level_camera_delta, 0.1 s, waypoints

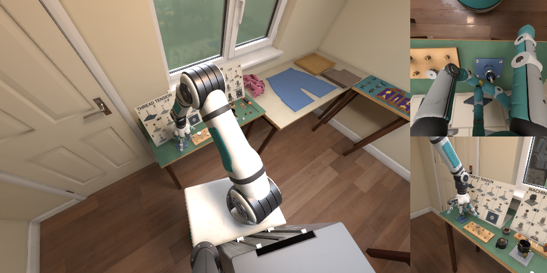R -140 829 525, 0 100 0, -93 0 37, 11, tips 0 -13 133, 101 -32 140, 8 11 133, -8 11 133, -101 -33 139. Camera 906, 0 84 55, 100 0 0

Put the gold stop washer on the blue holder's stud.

R472507491500534500489t500504497i502500499m498497498r502497498l499500499
